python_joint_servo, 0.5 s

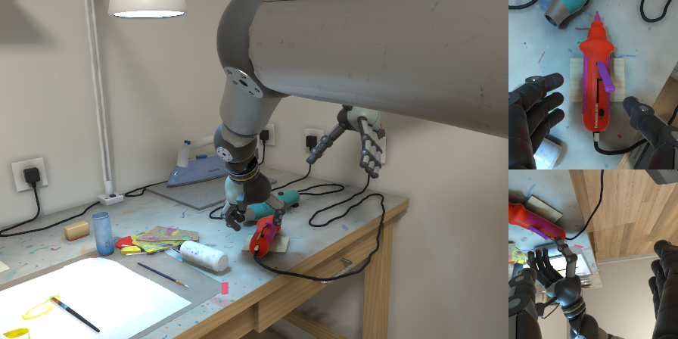R joints 117 47 -128 80 -46 52 -37, 623 -238 203, 0 63 -78, -100 6 4, 126, tips 0 -76 145, 23 74 147, 0 74 147, -23 74 147. L joints 99 -4 -132 50 -24 28 -162, 745 -107 84, 27 -46 -85, -87 -49 -1, 67, tips 0 43 145, 23 -41 147, 0 -41 146, -23 -41 146. Torso joints 645. Camera 165 460 420, 69 -67 -27, -70 -71 -4
right.servo_j([2.048, 0.814, -2.227, 1.396, -0.795, 0.902, -0.638])
right.gripper.move(0.126)
right.move_thumb(0.000, -0.076, 0.145)
right.move_index(0.023, 0.074, 0.147)
right.move_middle(0.000, 0.074, 0.147)
right.move_ring(-0.023, 0.074, 0.147)
left.servo_j([1.733, -0.078, -2.304, 0.873, -0.411, 0.480, -2.822])
left.gripper.move(0.067)
left.move_thumb(0.000, 0.043, 0.145)
left.move_index(0.023, -0.041, 0.147)
left.move_middle(0.000, -0.041, 0.146)
left.move_ring(-0.023, -0.041, 0.146)
torso.move(0.645)

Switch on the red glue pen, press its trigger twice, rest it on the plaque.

right.servo_j([2.047, 0.813, -2.228, 1.394, -0.795, 0.904, -0.639])
left.servo_j([1.912, 0.058, -2.263, 1.116, -0.456, 0.472, -2.800])
